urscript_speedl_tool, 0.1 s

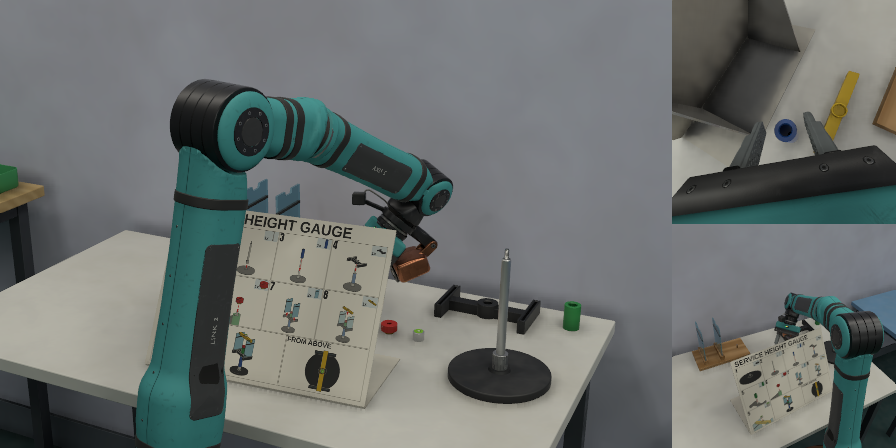R 26 724 1724, -62 76 -16, -25 0 97, 53. Camera 840, 0 34 94, 100 0 0

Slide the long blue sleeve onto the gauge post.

speedl(in_tool([-0.036, 0.002, 0.041, 0.00, 0.00, 0.00]), a=5)
rq_move(131)
